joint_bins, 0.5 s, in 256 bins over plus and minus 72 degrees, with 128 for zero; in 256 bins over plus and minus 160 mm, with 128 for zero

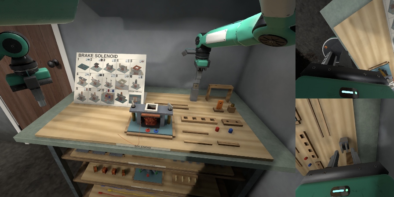R joints 45 46 -52 60 63 -77 -73, 649 -500 151, 1 0 -100, 98 -18 1, 40. L joints 13 39 -46 123 37 -99 95, 377 194 177, 1 0 -100, 64 -77 1, 0. Torso joints 945. Base. Camera -66 -195 448, 86 -2 -50, -3 -100 0

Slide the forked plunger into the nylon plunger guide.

128 123 124 118 129 134 122 92 128 128 128 128 128 128 128 0 128 128 128 128
